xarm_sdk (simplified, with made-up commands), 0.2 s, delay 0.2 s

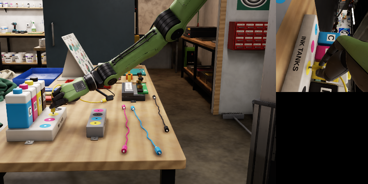R 456 -626 74, 41 -73 -55, 90 41 12, 2, tips 16 35 124, 16 58 125, 6 45 63, -10 43 55. Base. Camera 961 337 388, -67 -70 -24, -72 69 1
arm.set_servo_cartesian([456.0, -626.1, 74.1, 167.1, 55.9, 103.5])
arm.set_gripper_position(16)
arm.move_thumb(15.6, 34.9, 124.2)
arm.move_index(16.1, 58.4, 125.4)
arm.move_middle(6.5, 45.0, 62.7)
arm.move_ring(-10.0, 43.2, 55.4)
base.move(0.0, 0.0, 0.0)

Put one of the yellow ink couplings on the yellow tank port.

arm.set_servo_cartesian([454.4, -628.2, 67.6, 161.3, 54.8, 97.8])
arm.set_gripper_position(5)
arm.move_thumb(19.3, 62.2, 112.3)
arm.move_index(20.7, 32.4, 113.2)
arm.move_middle(6.4, 45.0, 63.4)
arm.move_ring(-9.9, 43.2, 55.3)
